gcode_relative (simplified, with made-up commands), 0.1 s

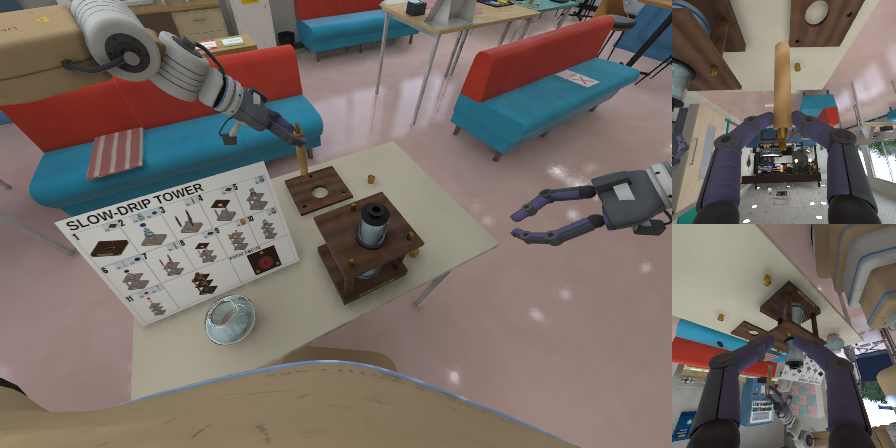R 358 -304 300, 18 55 -82, -95 32 0, 19, tips 0 -18 146, 0 18 147. L 561 125 320, 37 -61 -70, 85 52 0, 15, tips 0 15 145, 0 -17 146. Base. Head 4 54. Camera 95 4 635, 58 4 -81, 7 -100 0

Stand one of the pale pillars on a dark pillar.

T1 G91 G1 X-0.3 Y-0.1 Z0.1 A0.0 B0.0 C0.0 S19.2
T2 G91 G1 X-10.5 Y-26.4 Z3.1 A-0.1 B0.1 C-1.0 S0.6
